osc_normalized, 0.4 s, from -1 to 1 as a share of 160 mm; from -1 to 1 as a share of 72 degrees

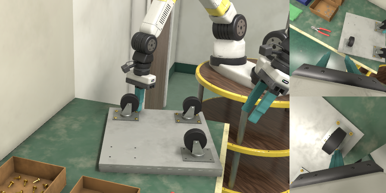R 607 -45 50, 6 2 -100, 39 -92 0, 0. L 516 435 229, 36 -20 -91, -48 -88 0, 56. Camera 1245 1061 655, -47 -79 -40, -87 49 6

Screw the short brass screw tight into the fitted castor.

[0.008, -0.004, 0.095, 0.000, 0.001, 0.113, 0.69, 0.006, 0.001, -0.003, 0.000, 0.000, 0.000, -0.03]
